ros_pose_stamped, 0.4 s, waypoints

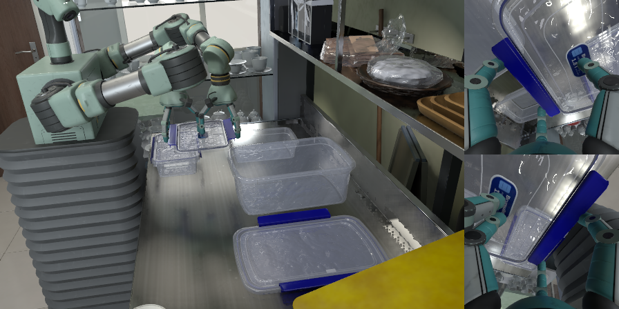R 345 -38 175, -1 0 -100, -100 3 1, 124, tips 0 -70 147, 61 35 147, -61 35 147. L 495 -68 177, 1 0 -100, -100 3 -1, 124, tips 0 70 146, 60 -35 147, -61 -35 147. Base. Camera 378 -1250 645, 10 90 -43, 99 -14 -5
right_pose: {position: {x: 0.3450, y: -0.0382, z: 0.1748}, orientation: {x: 0.695, y: -0.719, z: -0.005, w: 0.005}}
right_gripper: {position: 0.1242}
right_thumb: {thumb_x: 0.0000, thumb_y: -0.0700, thumb_z: 0.1466}
right_index: {index_x: 0.0608, index_y: 0.0347, index_z: 0.1466}
right_middle: {middle_x: -0.0607, middle_y: 0.0353, middle_z: 0.1472}
left_pose: {position: {x: 0.4948, y: -0.0676, z: 0.1765}, orientation: {x: -0.697, y: 0.717, z: -0.003, w: 0.004}}
left_gripper: {position: 0.1243}
left_thumb: {thumb_x: 0.0000, thumb_y: 0.0703, thumb_z: 0.1461}
left_index: {index_x: 0.0605, index_y: -0.0349, index_z: 0.1469}
left_middle: {middle_x: -0.0610, middle_y: -0.0352, middle_z: 0.1469}
base: {forward: 0.0000, left: 0.0000, turn_left: 0.000}

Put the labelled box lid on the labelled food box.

right_pose: {position: {x: 0.3925, y: -0.0309, z: 0.1756}, orientation: {x: 0.805, y: -0.594, z: -0.002, w: 0.001}}
right_gripper: {position: 0.1094}
right_thumb: {thumb_x: 0.0000, thumb_y: -0.0696, thumb_z: 0.1461}
right_index: {index_x: 0.0605, index_y: 0.0262, index_z: 0.1472}
right_middle: {middle_x: -0.0588, middle_y: 0.0283, middle_z: 0.1472}
left_pose: {position: {x: 0.5371, y: -0.0136, z: 0.1762}, orientation: {x: -0.804, y: 0.595, z: 0.001, w: 0.002}}
left_gripper: {position: 0.1094}
left_thumb: {thumb_x: 0.0000, thumb_y: 0.0702, thumb_z: 0.1462}
left_index: {index_x: 0.0588, index_y: -0.0271, index_z: 0.1478}
left_middle: {middle_x: -0.0609, middle_y: -0.0271, middle_z: 0.1467}
base: {forward: -0.0001, left: -0.0001, turn_left: 0.000}
